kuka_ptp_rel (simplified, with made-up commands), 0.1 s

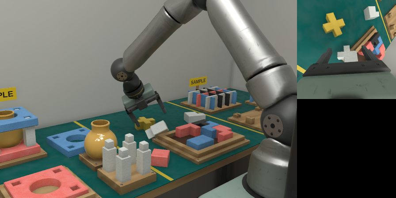R joints 8 38 22 102 -56 63 -103, 563 -45 80, 3 -56 -83, -52 -72 47, 96. Torso joints 470. Base. Camera -258 638 440, 75 -61 -27, -63 -78 2

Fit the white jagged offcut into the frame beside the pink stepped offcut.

PTP_REL {A1 -0.08, A2 -0.02, A3 -0.04, A4 0.38, A5 -0.10, A6 -0.20, A7 0.35}
